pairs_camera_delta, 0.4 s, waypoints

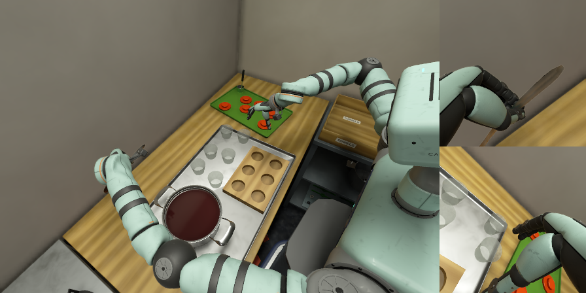R 161 -100 861, 2 65 76, -76 -48 44, 81, tips 13 -10 103, 18 89 104, 3 90 105. L -322 51 754, 15 31 94, 77 56 -30, 0, tips 12 -35 103, 16 -43 104, 2 -43 103. Base. Camera 772, -2 -65 -76

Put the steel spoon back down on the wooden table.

R: position x=+0 y=+0 z=+0 | L: position x=-21 y=+54 z=+79 rotation rx=-6.2 ry=-12.5 rz=+5.6 thumb thumb_x=+5 thumb_y=-20 thumb_z=-9 index index_x=+0 index_y=+13 index_z=-7 middle middle_x=+1 middle_y=+6 middle_z=-4 | base forward=+0 left=+0 turn_left=+0.0
